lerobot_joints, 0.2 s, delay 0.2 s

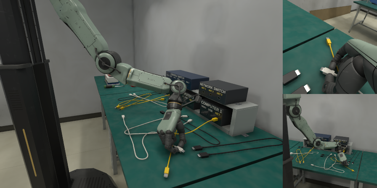R joints 17 28 49 -40 -85 141, 571 -310 803, 25 -28 -93, -80 -60 -3, 2, tips 23 41 128, 25 70 130, 8 53 77, -14 51 68. Torso joints 757. Base. Camera 392 -838 1211, 6 95 -30, 100 -7 -2
{"j1.pos": 16.7, "j2.pos": 27.6, "j3.pos": 48.5, "j4.pos": -40.4, "j5.pos": -85.1, "j6.pos": 141.0, "grip.pos": 2, "thumb_x.pos": 22.8, "thumb_y.pos": 41.1, "thumb_z.pos": 128.0, "index_x.pos": 24.9, "index_y.pos": 70.4, "index_z.pos": 130.2, "middle_x.pos": 8.1, "middle_y.pos": 53.4, "middle_z.pos": 76.5, "ring_x.pos": -13.6, "ring_y.pos": 50.7, "ring_z.pos": 68.3, "t1.pos": 757.5, "forward.pos": 0.0, "left.pos": 0.0, "turn_left.pos": 0.0}

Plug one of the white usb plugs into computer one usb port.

{"j1.pos": 13.8, "j2.pos": 20.4, "j3.pos": 68.3, "j4.pos": -41.1, "j5.pos": -89.7, "j6.pos": 127.5, "grip.pos": 0, "thumb_x.pos": 24.7, "thumb_y.pos": 59.0, "thumb_z.pos": 118.1, "index_x.pos": 27.9, "index_y.pos": 52.4, "index_z.pos": 119.2, "middle_x.pos": 8.1, "middle_y.pos": 54.4, "middle_z.pos": 75.5, "ring_x.pos": -13.6, "ring_y.pos": 51.3, "ring_z.pos": 67.1, "t1.pos": 757.5, "forward.pos": -0.1, "left.pos": 0.0, "turn_left.pos": 0.0}
